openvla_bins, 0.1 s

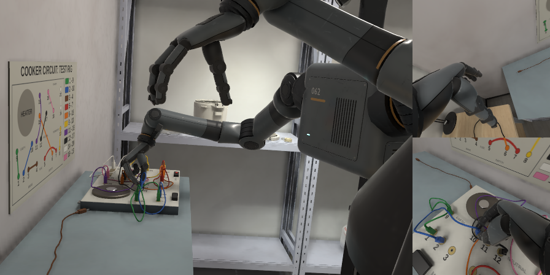R -227 149 1418, 27 94 -18, -93 21 -29, 0, tips 10 38 122, 24 53 124, 6 45 63, -14 43 56. L -23 -66 663, -8 98 17, 93 1 37, 96, tips 17 13 122, 29 -106 123, 6 -107 125, -18 -107 121. Base. Camera 468, 8 -98 -17

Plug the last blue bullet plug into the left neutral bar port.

128 130 128 128 128 128 0 128 128 128 128 128 128 128 128 128 128 128 128 128 128 128 128 128 128 255 128 128 128 128 128 128 128 128 128 128 128 128 128 128 128
